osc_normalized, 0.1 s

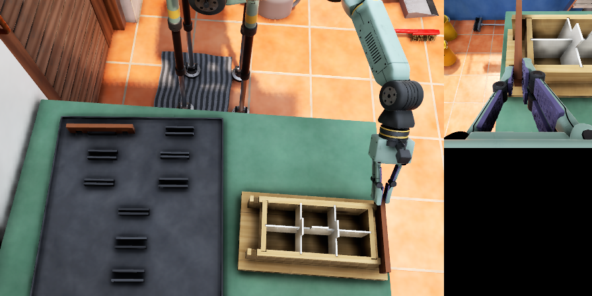R 804 468 117, 76 1 -65, 0 -100 -1, 11. Base. Camera 1089 78 1048, -38 -1 -93, -7 100 2

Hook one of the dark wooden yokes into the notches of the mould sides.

[0.001, 0.000, -0.017, 0.000, 0.000, 0.000, 1.00, 0.000, 0.000, 0.000]
